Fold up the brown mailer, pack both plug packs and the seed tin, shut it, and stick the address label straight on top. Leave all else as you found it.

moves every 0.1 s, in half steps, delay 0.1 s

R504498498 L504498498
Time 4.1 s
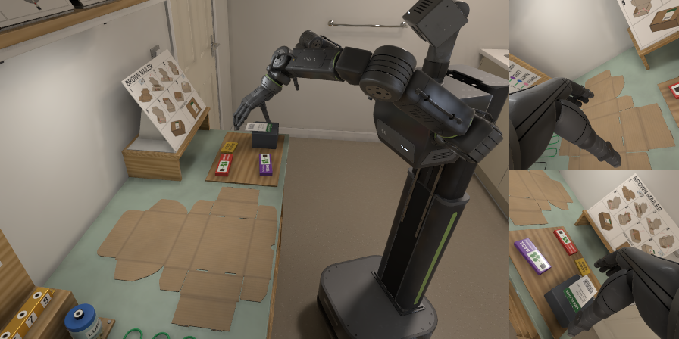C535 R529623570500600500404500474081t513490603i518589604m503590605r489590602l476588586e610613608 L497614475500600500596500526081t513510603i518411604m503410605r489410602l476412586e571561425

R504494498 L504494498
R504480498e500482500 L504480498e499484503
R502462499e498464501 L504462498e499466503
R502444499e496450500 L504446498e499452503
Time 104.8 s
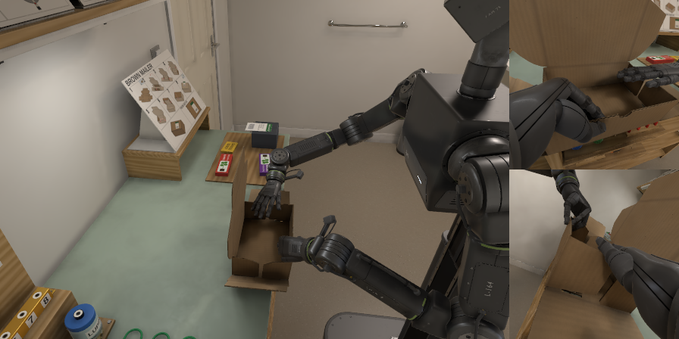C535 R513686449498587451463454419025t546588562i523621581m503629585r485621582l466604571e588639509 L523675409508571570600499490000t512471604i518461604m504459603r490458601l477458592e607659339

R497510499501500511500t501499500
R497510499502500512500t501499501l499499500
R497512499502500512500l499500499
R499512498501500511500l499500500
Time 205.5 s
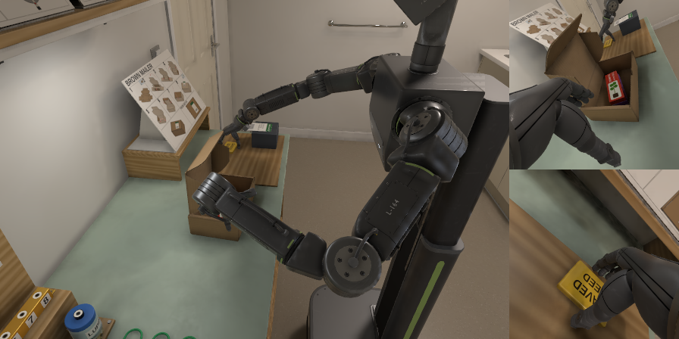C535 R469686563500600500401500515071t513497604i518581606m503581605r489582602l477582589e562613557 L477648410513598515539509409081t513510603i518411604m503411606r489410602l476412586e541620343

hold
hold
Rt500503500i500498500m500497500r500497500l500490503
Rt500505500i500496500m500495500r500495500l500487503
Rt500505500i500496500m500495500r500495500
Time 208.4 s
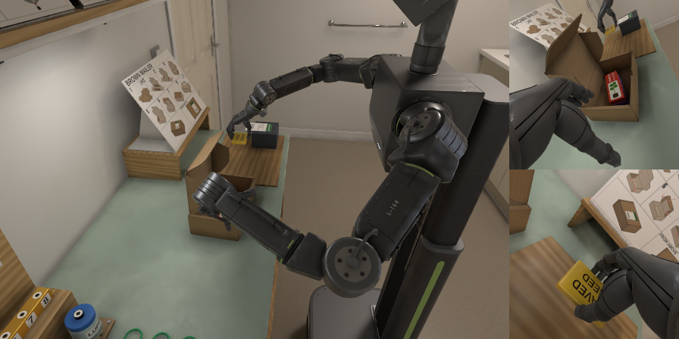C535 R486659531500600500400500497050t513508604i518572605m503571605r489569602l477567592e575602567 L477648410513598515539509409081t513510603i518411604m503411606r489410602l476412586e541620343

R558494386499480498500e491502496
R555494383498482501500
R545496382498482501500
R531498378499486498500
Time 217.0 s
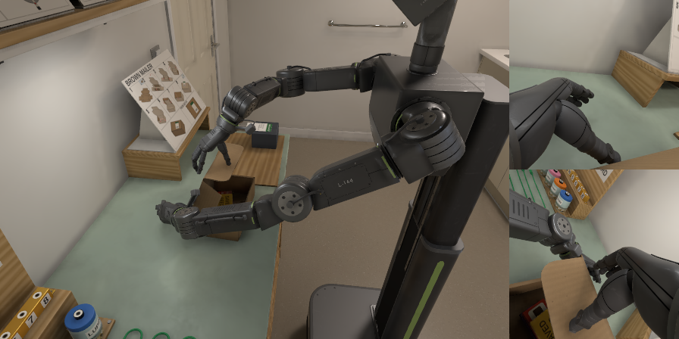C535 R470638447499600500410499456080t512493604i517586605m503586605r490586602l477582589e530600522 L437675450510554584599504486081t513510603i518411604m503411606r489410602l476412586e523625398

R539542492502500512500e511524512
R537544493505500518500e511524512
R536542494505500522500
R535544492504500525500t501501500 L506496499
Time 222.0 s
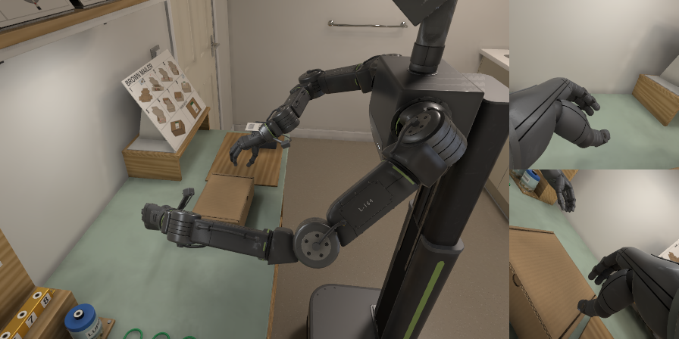C535 R488650480464593498408465481031t513518605i518560605m504561605r490561602l477563592e559612555 L437652418495558581599513498031t512482605i518439605m504439606r490439602l477437592e537634364

R505474600492530536500t500498500i500501500 Lt500498500i500502500m500501500
R505474600491528537500e569496538 Lt500501500i500498500
R503476594491528534500e561492533 L502498499
R503482564496520525500i500501500 Li500498500
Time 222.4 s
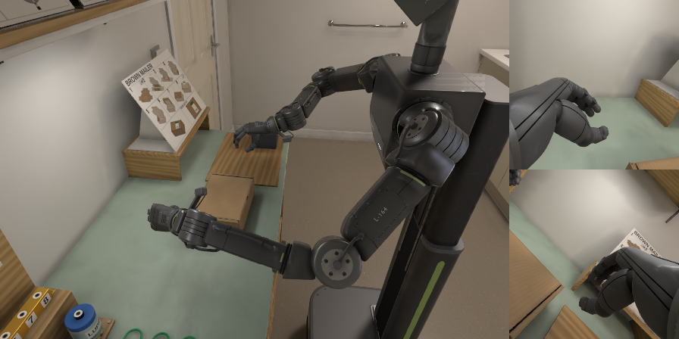C535 R488646498445584501416445499029t513519604i518560605m504561605r490561602l477562592e572612563 L441649414492558581599515499026t513480604i518442605m504441605r490440602l477438592e540634360

R504490532
hold
hold
hold
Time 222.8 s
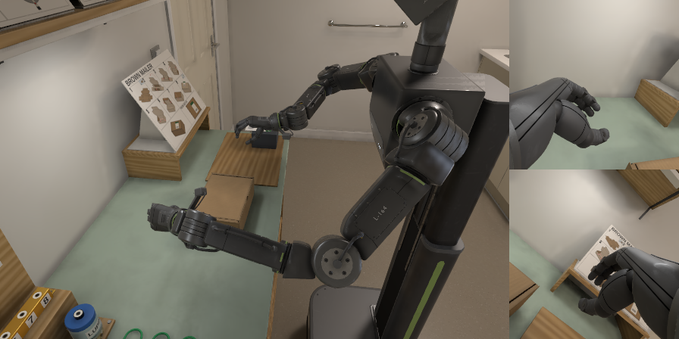C535 R488644504439579504421439505030t513518604i518560605m504561605r490561602l477562592e574611564 L441648414492558581599515499028t512481604i518440605m504441605r490440602l477438592e540634360

L503498501
hold
hold
R502500499
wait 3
R502498499
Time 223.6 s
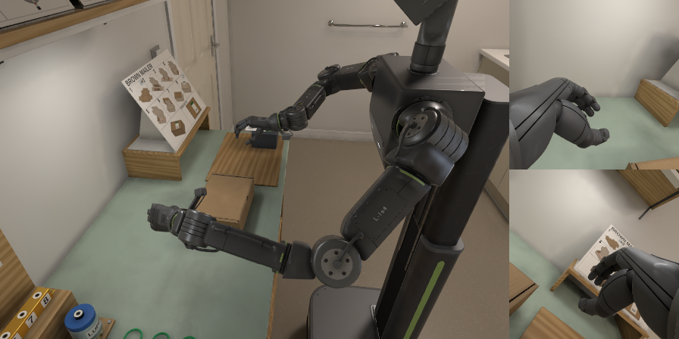C535 R487644504439579504421439505030t513518604i518560605m504561605r490561602l477562592e574612564 L441649414492558581599515499028t512481604i518440605m504441605r490440602l477438592e540634360

R494492497500500504500
R478478494499502514500e489518488
R455456488499506528500e479538475
R434432488499514539500e472560456
R422414499498524551500e468582438
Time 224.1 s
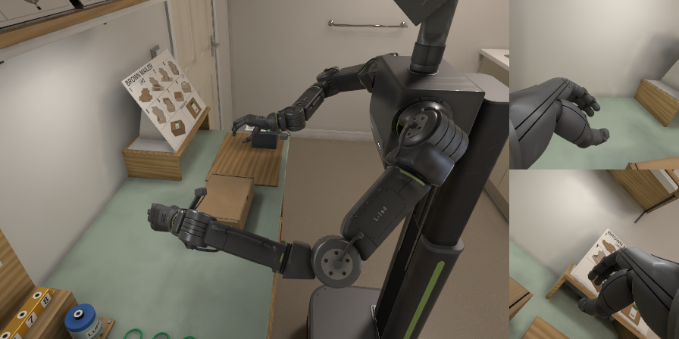C535 R482639502431572505428431507030t513518604i518561605m504561605r490561602l477562592e571617560 L441649414492558581599515499028t512481604i518440605m504441605r490440602l477438592e540634360

R423406522495538557500e474600419
R434416559493556558500e484614399
R457444601491574550500e502620383
R492492639493588538500e519620369
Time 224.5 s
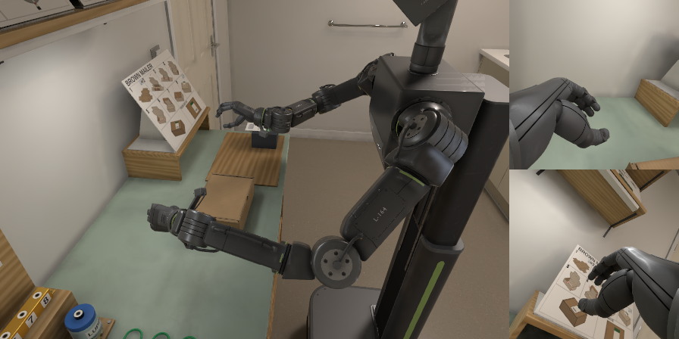C535 R468623508415547523458412523030t513518604i518561605m504561605r490561602l477562592e568635545 L441649414492558581599515499028t512481604i518440605m504441605r490440602l477438592e540634360

R530546664495596521500e537612363
R568598670498600501500e550598363
R599632656501596486500e555580367
R617646627502586474500e556560381
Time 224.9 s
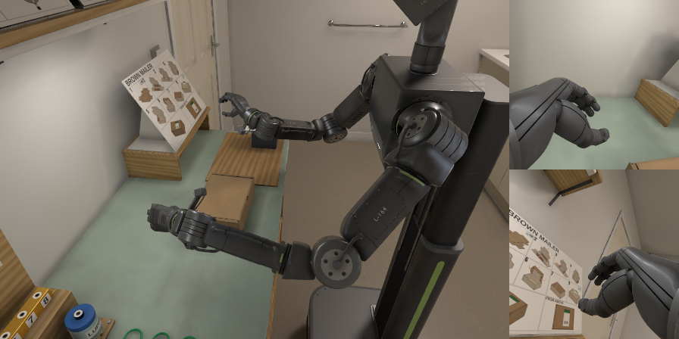C535 R471628533430540560484410540030t513518604i518561605m504561605r490561602l477562592e574649528 L441649414492558581599515499028t512481604i518440605m504441605r490440602l477438592e540634360

R617638593503570471500e549542398
R599610560503552473500e536526424
R568572533503534480500e521514450
R535536515
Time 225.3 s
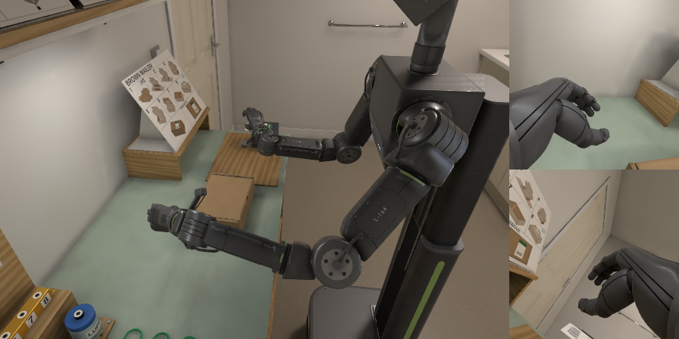C535 R492653554472546584488411545030t513518604i518561605m504561605r490561602l477562592e585659508 L441649414492558581599515499028t512481604i518440605m504441605r490440602l477438592e540634360

R515512506
hold
hold
R502504504
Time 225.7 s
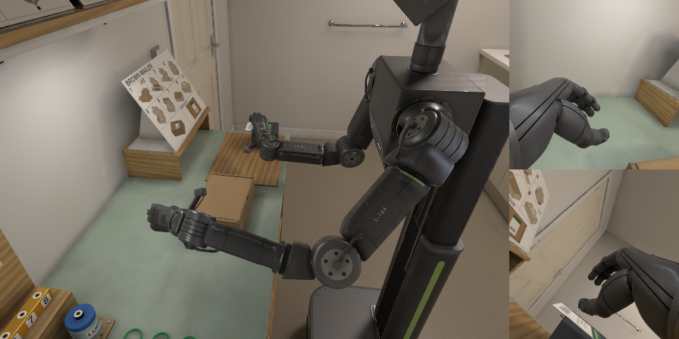C535 R495656555477547585488412545030t513518604i518561605m504561605r490561602l477562592e585659507 L441649414492558581599515499028t512481604i518440605m504441605r490440602l477438592e540634360

R493530517507506501500e477496495
R484560534513512502500e456488494
R478574551515512503500e438482507
R478568560514510504500
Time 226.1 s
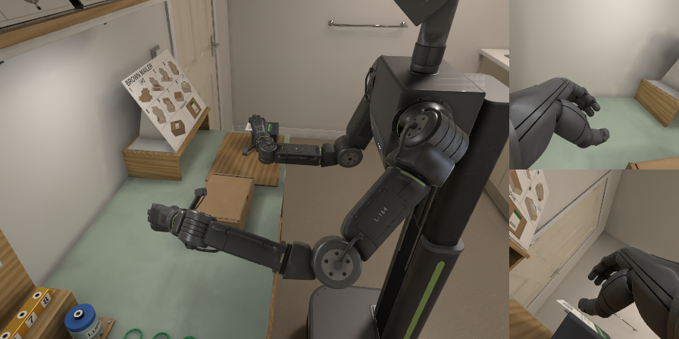C535 R494662559481542589491409541030t513518604i518561605m504561605r490561602l477562592e579657507 L441648414492558581599515499028t512481604i518440605m504441605r490440602l477438592e540634360

R483544561508506502500
R492522557
R496508548
R498502538
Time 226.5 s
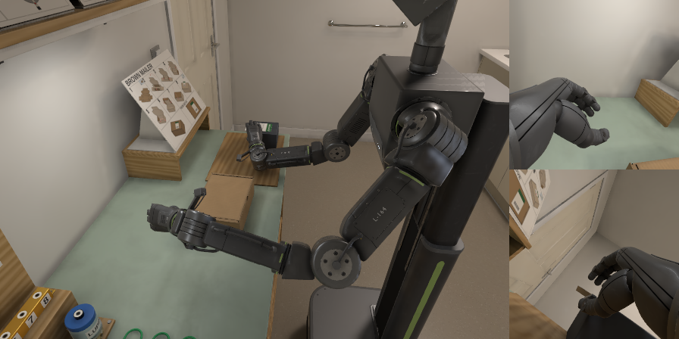C535 R491670568484537591493407536030t513518604i518561605m504561605r490561602l477562592e573655511 L441649414492558581599515499028t512481604i518440605m504441605r490440602l477438592e540634360

R499500523
hold
hold
hold
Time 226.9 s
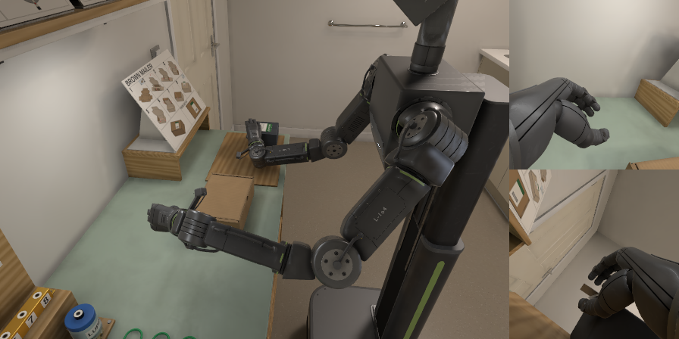C535 R490670573484537591493407537030t513518604i518561605m504561605r490561602l477562592e571653513 L441649414492558581599515499028t512481604i518440605m504441605r490440602l477438592e540634360

hold
Rt500505500i500496500m500495500r500496500l500496500
hold
Rt500505500i500496500m500495500r500496500l500496500
Rt500504500i500496500m500495500r500496500l500496500
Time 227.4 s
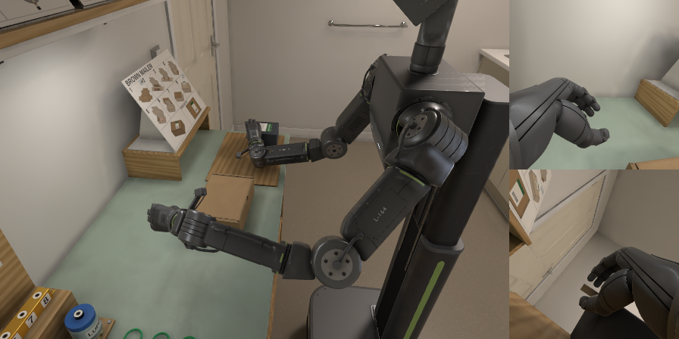C535 R490670573484538591493407537022t513522604i518557605m504556605r490557602l477559592e571653513 L441649414492558581599515499028t512481604i518440605m504441605r490440602l477438592e540634360

Rt500504500i500496500m500495500r500496500l500495500
Rt500504500i500495500m500495500r500496500l500495500
Rt500504500i500495500m500495500r500496500l500494500
Rt500504500i500495500m500495500r500496500l500494500
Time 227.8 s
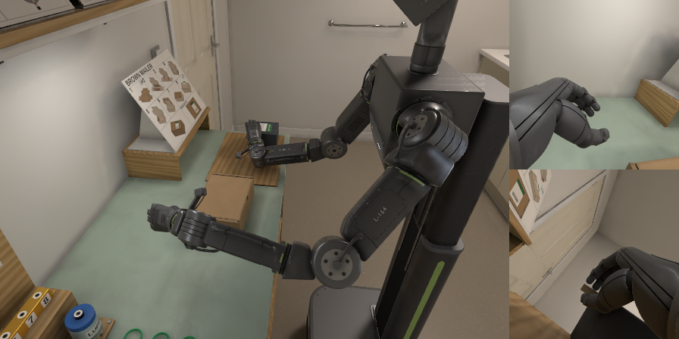C535 R490670573484538591493407537013t513526604i518552605m504551605r490553602l477554592e571653513 L441649414492558581599515499028t512481604i518440605m504441605r490440602l477438592e540634360

Rt500504500i500495500m500495500r500496500l500494500
Rt500504500i500495500m500495500r500496500l500494500
Rt500504500i500495500m500497500r500496500l500495500
Rt500505500i500495500m500500499r500496500
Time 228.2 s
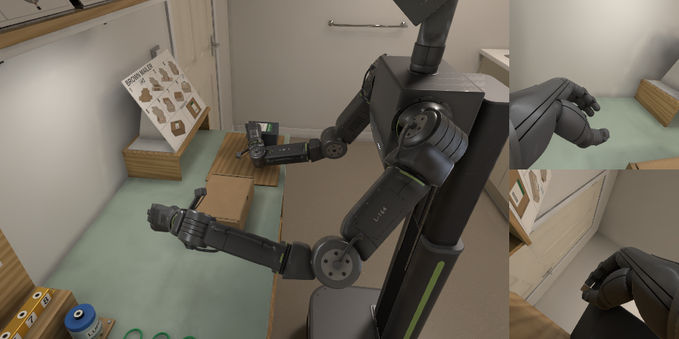C535 R490670573484538591493407537002t513532605i518546606m504546606r490547602l477545592e571653513 L441649414492558581599515499028t512481604i518440605m504441605r490440602l477438592e540634360

R501494502t499505500i500497500r500496500
R498486501t500502499i500497499m500497499r500493500l500497500
R496476502t501508497i499495498m500496499l500496500
R496472502t502513494i499493496m500495498
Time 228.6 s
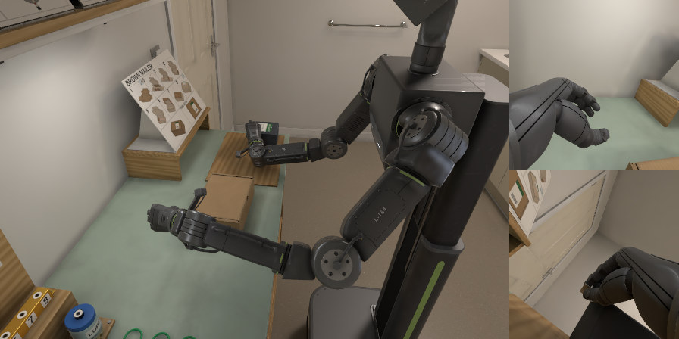C535 R489668573484538591493407537000t512532605i518544606m504544605r490541602l477542592e571653513 L441649414492558581599515499028t512481604i518440605m504441605r490440602l477438592e540634360

R498464501t502512496i499495498m500497499r500499500
R500456500t503512496i500493498r500499499
R504450500t502510497
R506448499
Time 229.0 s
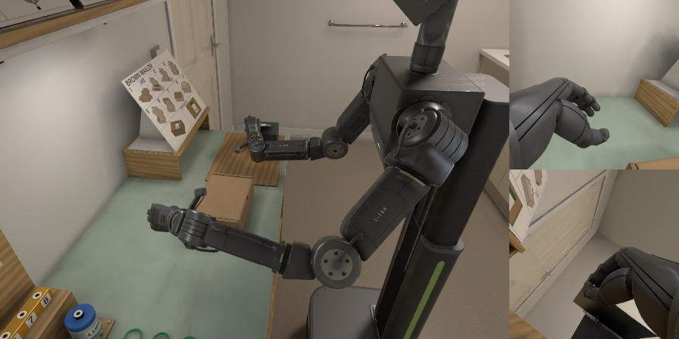C535 R489661573484538591493407537000t513534604i518544606m503543605r489541602l477540592e573654513 L441649414492558581599515499028t512481604i518440605m504441605r490440602l477438592e540634360

R507448501i499493497
R507448501t501510496
R506436499
R504416495
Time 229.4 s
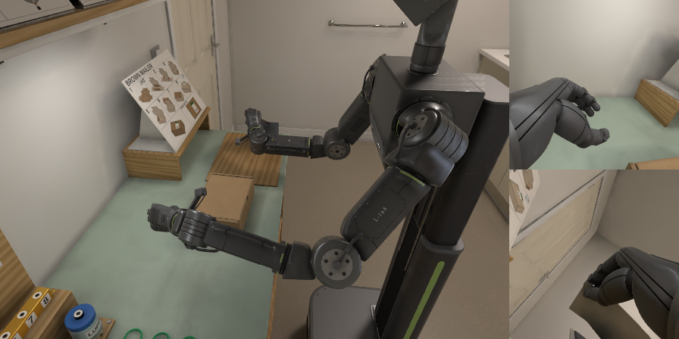C535 R490653573484538591493408537000t513534604i518544606m503543605r489541602l477540592e574655514 L441649414492558581599515499028t512481604i518440605m504441605r490440602l477438592e540634360

R503412485499494498500
R502426470496482497500t501511496i499493497m500497499
R504450452494470494500t501513495i499492497e539510508
R503468439493462492500t502514494i499491496r501498499e552512515
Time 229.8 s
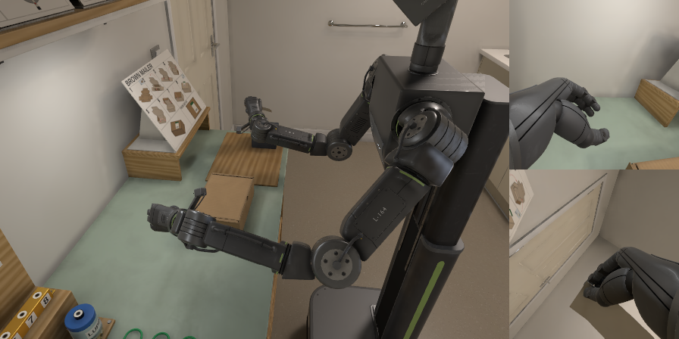C535 R489639568476541588488409539000t513534604i518544606m503542605r489541602l477540592e578656513 L441649414492558581599515499028t512481604i518440605m504441605r490440602l477438592e540634360

R502480433493458492500
R501486431491456491500m501496498
R500486429491456491500r500499499
R500486429491456491500
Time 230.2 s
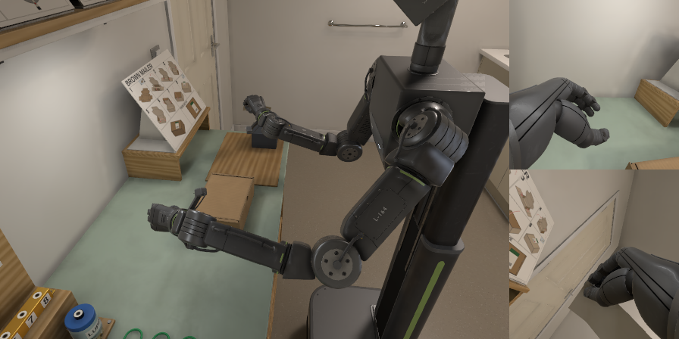C535 R489636557459546579475411539000t513535604i518544605m504542605r490540602l477540592e585658515 L441649414492558581599515499028t512481604i518440605m504441605r490440602l477438592e540634360

R500486429491456491500
R501486431491456491500e532504505
R501486431491458491500e529500511
R499486432491458491500
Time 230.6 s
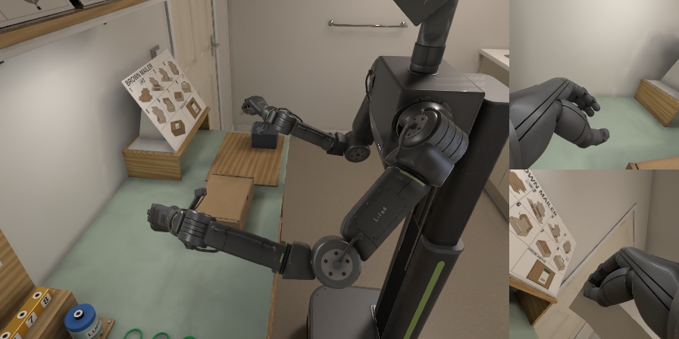C535 R488634542442554561458416534000t513535604i518544605m504542605r490540601l477540592e594659516 L441649414492558581599515499028t512481604i518440605m504441605r490440602l477438592e540634360

R499486432491456491500
R499486432491456491500
R499486432491456491500
R498488433491456491500
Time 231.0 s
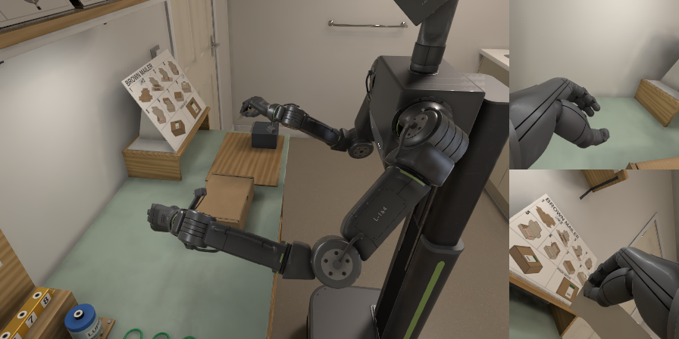C535 R487632529431560541446420526000t513535604i518544605m504542605r490540601l477540592e597657522 L441649414492558581599515499028t512481604i518440605m504441605r490440602l477438592e540634360

R498488433488456491500
R498488433488456491500e491474562
R498490433487458493500e490474553
R498490433482462501500e494482535
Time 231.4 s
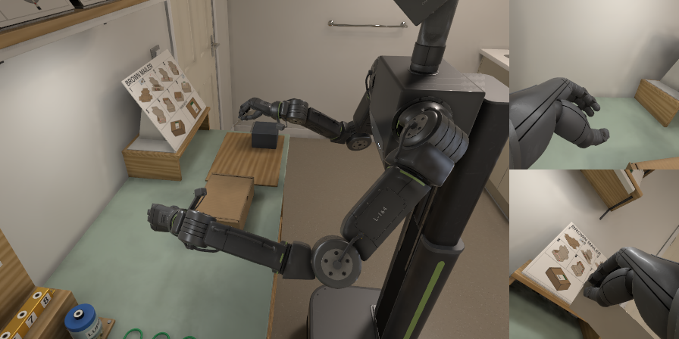C535 R486630516427566518436424515000t513535604i518544605m504542605r490540601l477540592e596653531 L441649414492558581599515499028t512481604i518440605m504441605r490440602l477438592e540634360

R499492435477464508500e499492514 L515488507499502507500
R498494433473466513500e503500501 L541472516497506520500
R499496435472468515500e503504494 L563456527495508532500
R499496432470470516500 L575450532496510539500e551516463
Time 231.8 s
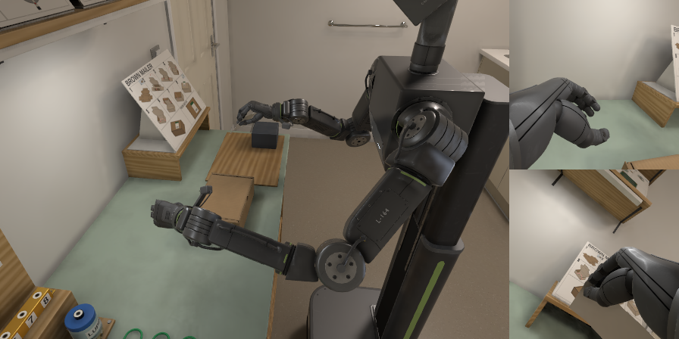C535 R486629504422562493438423513000t513535604i518544605m504542605r490540601l477540592e596653532 L446645416488559580597524497028t512481604i518440605m504441605r490440602l477438592e544636357

R499498432470470516500 L578448535497512540500
R498498433469468515500 L578448535497512540500
R496498434470468516500 L576448536495512541500
R496498434470468516500t501513495i499491497m500495497 L576446536495512541500
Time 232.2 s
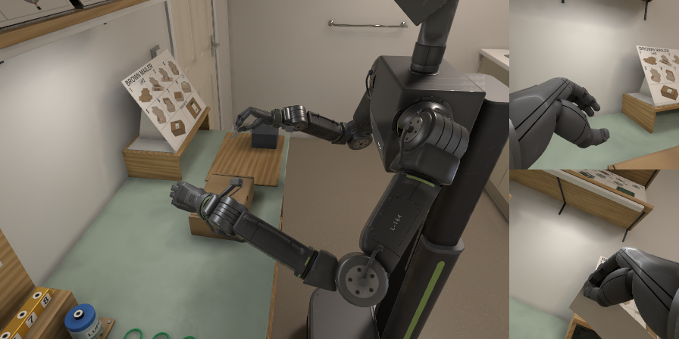C535 R485628491420551467443420516000t513535604i518544605m504542605r490540601l477540592e597654529 L459636422479557579588547489028t512481604i518440605m504441605r490440602l477438592e553638351

R497498431470468516500 L577446537497514540500
R497498431472470515500 L578446535498514542500
R497498431472470515500 L578448535498514542500
R497498431469468515500m500496498r500501500 L578448535495512541500
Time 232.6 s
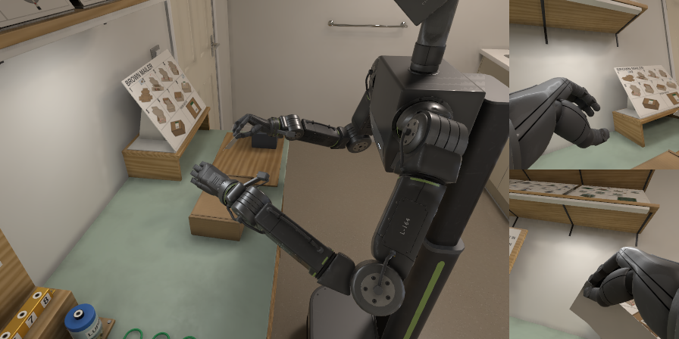C535 R484628479423537448447418519000t513535604i517544606m504542604r490540601l477540592e595655526 L470628428472554579574565483028t512481604i518440605m504441605r490440602l477438592e558639349

R497498431470468516500 L576448536495512541500
R497500431470468516500 L577446537495512541500
R497500445477474512500t501511496i500492497 L565456531498510533500
R500500466t501512496 L540474519
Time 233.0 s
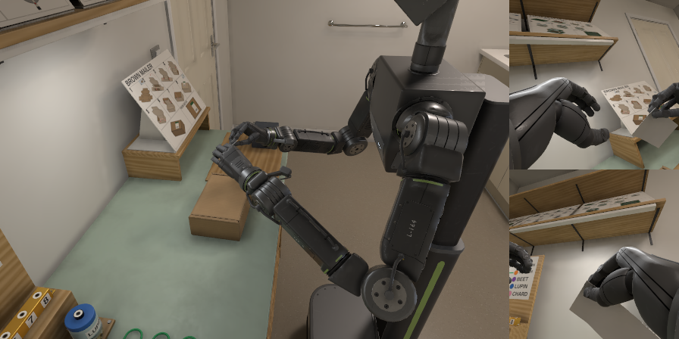C535 R483627466433519429450417525000t513535604i517544606m504542604r490541601l477540592e590656522 L483619434464549580555580476028t512481604i518440605m504441605r490440602l477438592e563640346

R500498488495494503500t501509497i500494497m500497498 L518488508500504509500
Ri500494498
hold
R503498501
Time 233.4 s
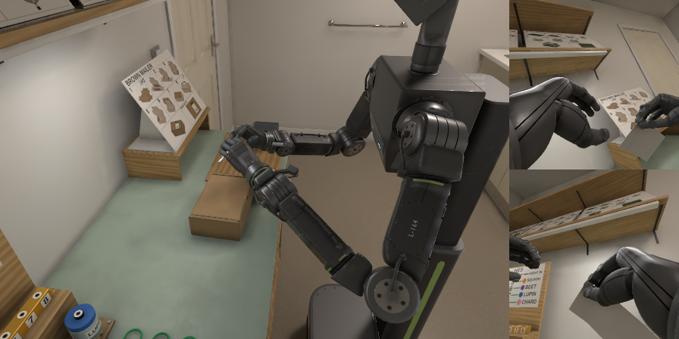C535 R483627463436515425451417526000t513534604i518544606m503542604r490541601l477540592e588656521 L486617435463547580549583474028t512481604i518440605m504441605r490440602l477438592e563639345

L497508515501498493500
L487526539503492480500
L476542561506486469500
L470550571506484465500
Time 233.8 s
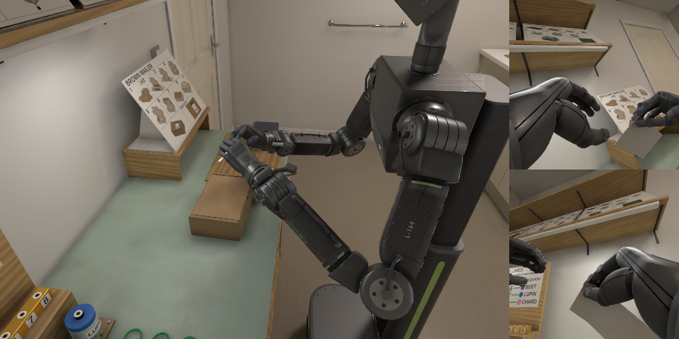C535 R483627463435515425451417526000t513534604i518544606m503542604r490541601l477540592e588656521 L485620439464548580555580477028t512481604i518440605m504441605r490440602l477438592e564643350

L473548572504486470500
L477542563
L482534551
L484526538
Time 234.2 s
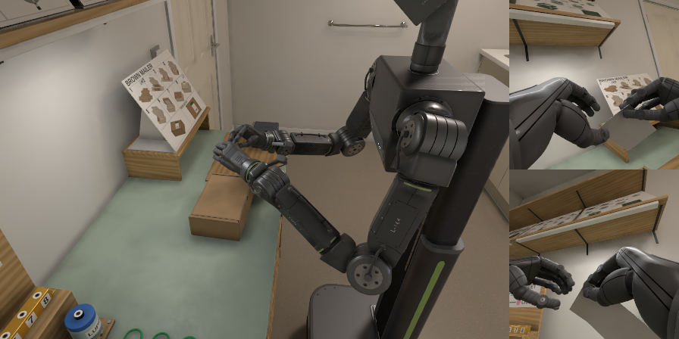C535 R483627463435515425451417526000t513534604i518544606m503542604r490541601l477540592e588656521 L479629452467551579569571483028t512481604i518440605m504441605r490440602l477438592e564655373

L489516526
L496508514
hold
L503500501
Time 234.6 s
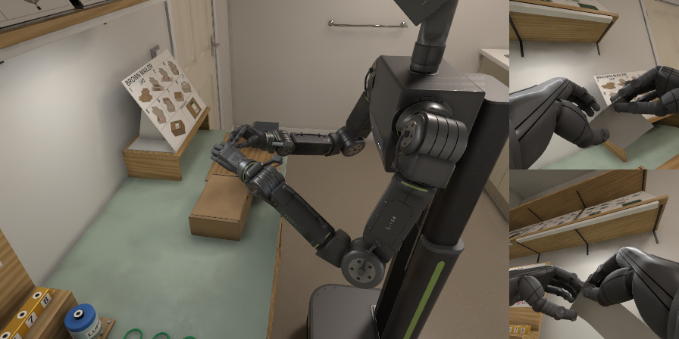C535 R483627463435515425451417526000t513534604i518544606m503542604r490541601l477540592e588656521 L477631456466551579569571483028t512481604i518440605m504441605r490440602l477438592e563655376

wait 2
Lt500495500i500504500m500505500r500505500l500505500
hold
Li500504500m500505500r500505500l500505500
Lt500496500i500504500m500505500r500505500l500505500
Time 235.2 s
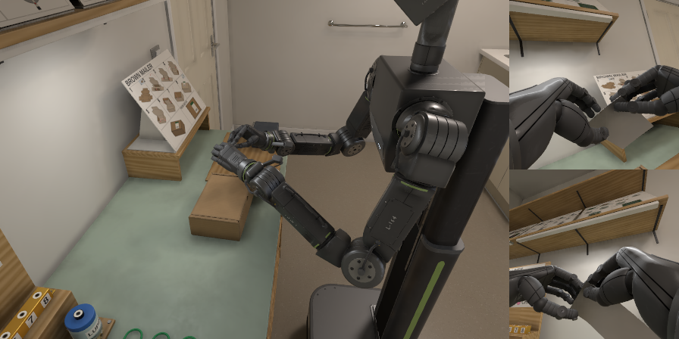C535 R483627463435515425451417526000t513534604i518544606m503542604r490541601l477540592e588656521 L477631456466551579569571483021t513477604i518444605m504445605r490444602l477442592e563655376

Lt500496500i500504500m500505500r500505500l500506500
Li500504500m500505500r500505500l500506500
Lt500496500i500504500m500505500r500505500l500506500
Lt500496500i500504500m500505500r500505500l500506500
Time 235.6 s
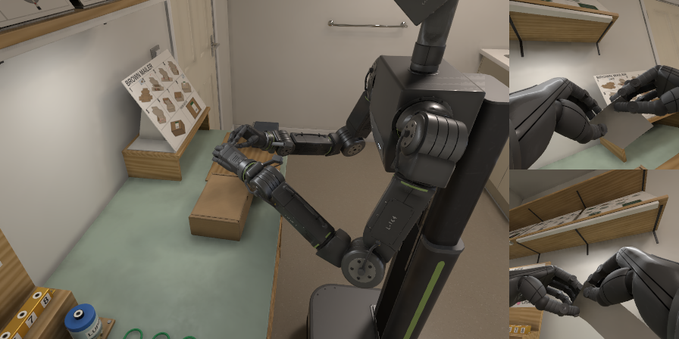C535 R483627463435515425451417526000t513534604i518544606m503542604r490541601l477540592e588656521 L477631456466551579569571483012t513474604i518448605m504450605r490449602l477448592e563655376

Lt500496500i500504500m500506500r500505500l500506500
Lt500496500i500505500m500506500r500505500l500505500
Lt500496500i500505500r500504500
Lt500496500i500505500r500503500
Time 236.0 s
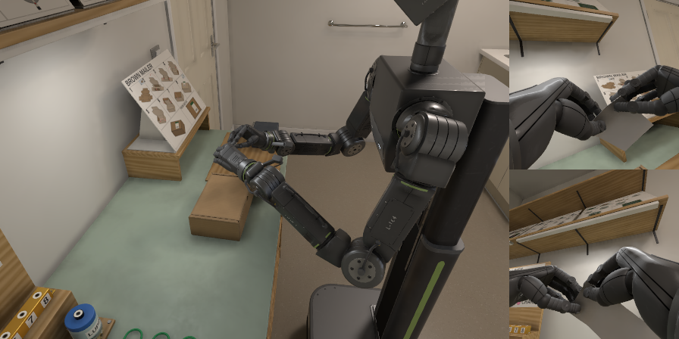C535 R483627463435515425451417526000t513534604i518544606m503542604r490541601l477540592e588656521 L477631456466551579569571483002t513469604i518453605m504456606r490455602l477455592e563655376

Lt500495500i500504500
Lt500497499i500502499m500502499r500505500l500504500
Lt501492496i500505497m500503498
Lt501487494i499508496m500504498
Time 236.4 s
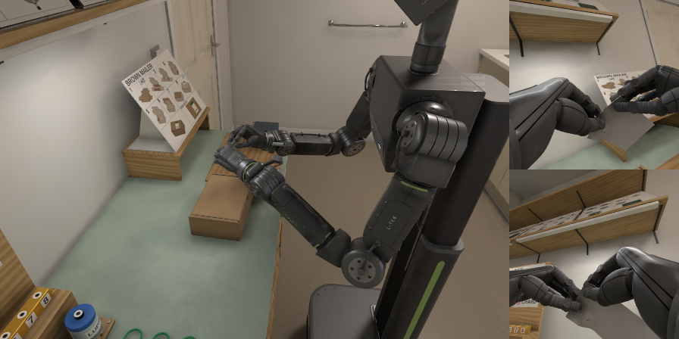C535 R483627463435515425451417526000t513534604i518544606m503542604r490541601l477540592e588656521 L477631456466551579569571483000t513467605i518455606m504459606r489458602l476457592e563655376

Lt502485494i499507496
Lt502484494i499507497m500504499
Rt500504499i499496499m500498500 Li500507496
Rt499500500i500499500m500500501
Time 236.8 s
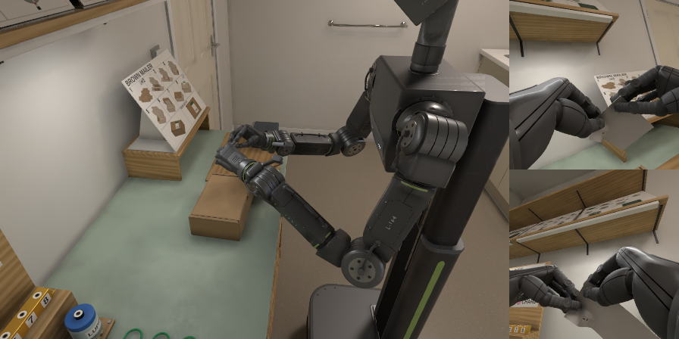C535 R483627463436515425451417526000t513534604i518544606m503542604r490541601l477540592e588656521 L477631456466551579569571483000t513465604i517457606m503462605r489462602l477460592e563655377

Rt500499500i500501500m500501500r500501500l500501500 Li499508496m501502499
Rt500499500i501504501m500502500r500502500l500502500 Lt501486495i499508496
Rt500499499i500503500m500503499r500503500l500503500 Li499508496
Rt500499499i500507501m500504500r500504500l500504500 Lt501489496i500506497m500501499
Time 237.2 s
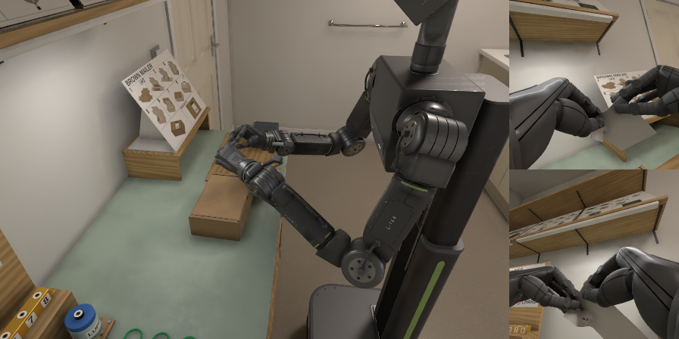C535 R483627463436515425451417526001t514531605i518545606m503543605r490543601l477541592e588656521 L477631456466551579569571483000t513465604i518458605m504462605r489462602l477460592e563655377

Rt499492499i500511499m500510500r500510500l499512500 Li499506497m500502499
Rt499490500i500514498m500510501l499515500 Li499506497
Rt499490500i500509499m500508501r500509501l500511500
Rt499492499i500503499l500506500
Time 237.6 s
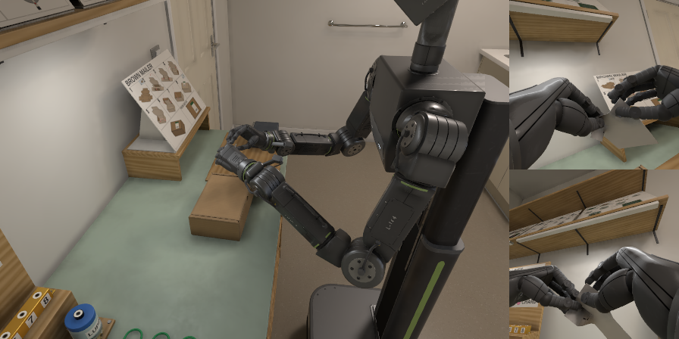C535 R483627463435515425451417526019t513523604i518556605m503553605r490552601l476554592e588656521 L477631456466551579569571483000t512465604i517459605m504461605r489462602l477460592e563655376

Ri500499500
R502500499t499497500m500501500
Rt499499500i500499500r500501500 Lt502487495m500503498
Rt499501501
